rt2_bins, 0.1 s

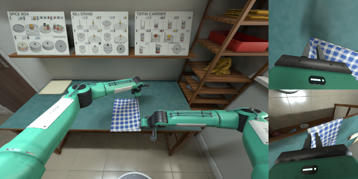R 451 -49 835, 20 44 -87, -12 90 43, 15. L 732 -22 840, 23 0 -97, -97 -13 -22, 24. Base. Head 0 42. Camera 140 -1 1469, 74 0 -67, 0 -100 0

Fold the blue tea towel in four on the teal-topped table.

0 129 128 129 122 122 139 220 127 128 131 129 126 126 200 128 128 128 128 128
